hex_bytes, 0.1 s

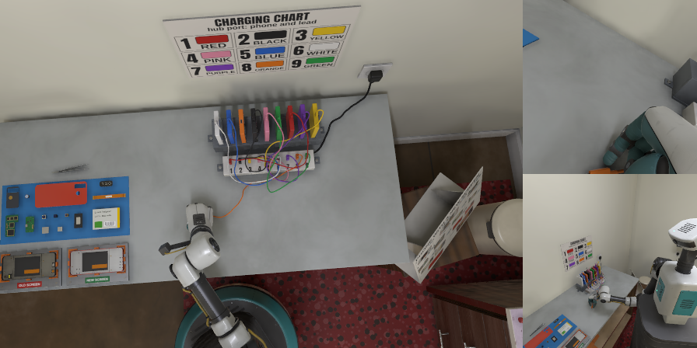R -228 1256 71, -20 98 -3, -12 0 99, 10, tips 14 29 124, 15 64 125, 7 43 67, -9 40 60, -21 39 54. Base. Camera 2091, -1 99 17, 100 1 0

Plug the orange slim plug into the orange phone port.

800800800800800800D50800800800800800800800800800800800800800800800800800800
